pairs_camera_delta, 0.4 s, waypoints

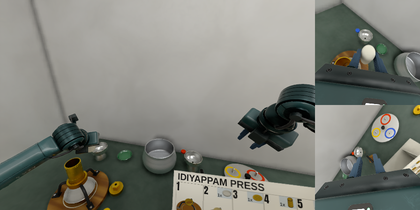R 306 122 408, 10 60 79, 62 59 -52, 32. L -303 172 536, -22 39 90, 96 -10 28, 36. Base. Camera 584, 0 -94 -33

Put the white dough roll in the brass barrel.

R: position x=-1 y=+0 z=+0 rotation rx=+0.2 ry=-0.3 rz=-0.2 | L: position x=-35 y=+25 z=-65 rotation rx=+1.7 ry=-12.9 rz=-4.0 grip=-1 | base forward=+0 left=+0 turn_left=+0.0
